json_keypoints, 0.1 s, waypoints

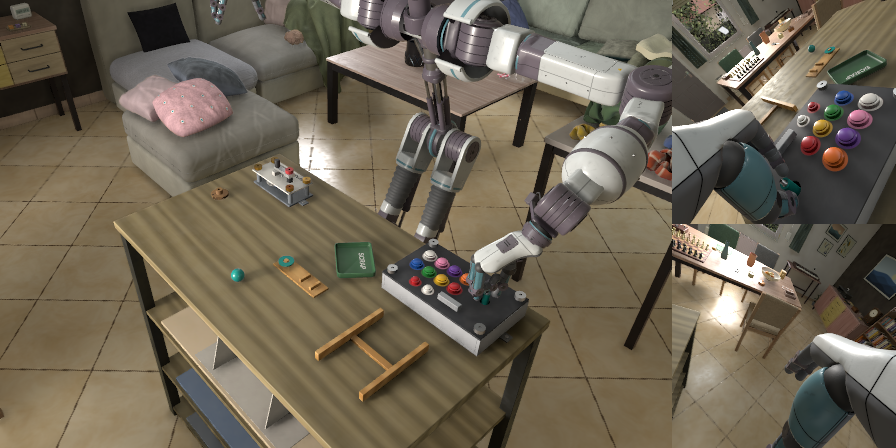R 419 -459 1312, -1 0 -100, 90 -44 -1, 119, tips 21 -14 152, 30 130 154, 6 130 155. L 529 681 984, 1 0 -100, -90 43 -1, 11, tips 22 -36 153, 23 -80 155, 9 -54 92. Base. Camera 1390 1165 1862, -52 -61 -60, -76 65 0
{"right": {"points": [419.4, -459.3, 1432.5, 356.2, -428.5, 1313.0, 481.2, -489.3, 1312.0], "thumb": [21.3, -13.6, 151.9], "index": [29.9, 129.6, 153.6], "middle": [5.7, 130.3, 154.5]}, "left": {"points": [527.2, 680.0, 1104.4, 514.7, 687.1, 984.3, 542.6, 674.0, 984.5], "thumb": [21.8, -35.8, 153.2], "index": [23.4, -80.1, 155.2], "middle": [8.9, -53.8, 92.3]}, "base": [0.0, 0.0, 0.000]}

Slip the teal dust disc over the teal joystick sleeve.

{"right": {"points": [419.9, -459.3, 1432.4, 356.3, -429.5, 1312.8, 482.2, -488.5, 1312.0], "index": [30.0, 129.5, 153.6]}, "left": {"points": [527.9, 680.3, 1108.4, 514.9, 687.0, 988.3, 542.7, 674.0, 988.5], "thumb": [21.3, -34.4, 153.2], "index": [23.3, -80.6, 155.2], "middle": [8.9, -53.7, 92.2]}, "base": [0.3, -0.1, 0.000]}
